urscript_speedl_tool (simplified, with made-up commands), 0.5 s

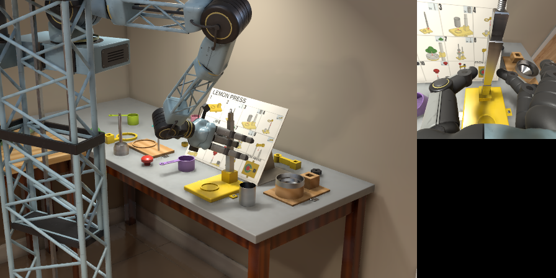R 75 681 1985, 76 40 51, 57 -4 -82, 41, tips 0 -31 175, 30 114 165, 0 33 177, -30 114 165. Base. Camera 851, 0 32 95, 100 -1 0

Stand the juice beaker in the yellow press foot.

speedl(in_tool([-0.022, 0.021, -0.072, -0.03, -0.05, 0.02]), a=5)
rq_move(152)
set_thumb([0.000, -0.024, 0.001])
set_index([0.000, 0.011, -0.009])
set_middle([0.000, 0.024, 0.000])
set_ring([0.000, 0.011, -0.009])
set_base([0.000, 0.000, 0.000])
